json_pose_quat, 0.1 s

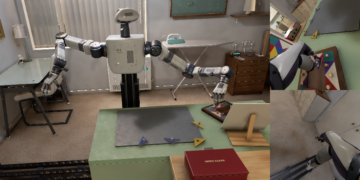R 320 -519 1021, 0 0 -100, 77 -64 0, 96, tips 15 -12 123, 21 106 124, 4 106 125, -13 107 122, -28 104 102. L 346 634 933, 8 -1 -100, -77 64 -6, 2, tips 15 -33 125, 16 -57 125, 6 -43 71, -10 -41 62, -21 -40 56. Base. Camera 1745 164 1684, -91 -6 -42, -4 100 -4
{"right": {"position": [0.320, -0.519, 1.021], "rotation": [0.000, -0.905, -0.425, -0.002], "gripper": 0.096, "thumb": [0.015, -0.012, 0.123], "index": [0.021, 0.106, 0.124], "middle": [0.004, 0.106, 0.125], "ring": [-0.013, 0.107, 0.122], "little": [-0.028, 0.104, 0.102]}, "left": {"position": [0.346, 0.634, 0.933], "rotation": [0.034, -0.424, 0.905, -0.019], "gripper": 0.002, "thumb": [0.015, -0.033, 0.125], "index": [0.016, -0.057, 0.125], "middle": [0.006, -0.043, 0.071], "ring": [-0.010, -0.041, 0.062], "little": [-0.021, -0.040, 0.056]}, "base": [0.000, 0.000, 0.000]}

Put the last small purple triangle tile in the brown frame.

{"right": {"position": [0.320, -0.520, 1.021]}, "left": {"position": [0.327, 0.688, 0.932], "rotation": [0.019, -0.500, 0.866, -0.009], "gripper": 0.000, "thumb": [0.015, -0.036, 0.124], "index": [0.017, -0.054, 0.125], "ring": [-0.010, -0.041, 0.063], "little": [-0.021, -0.040, 0.057]}}
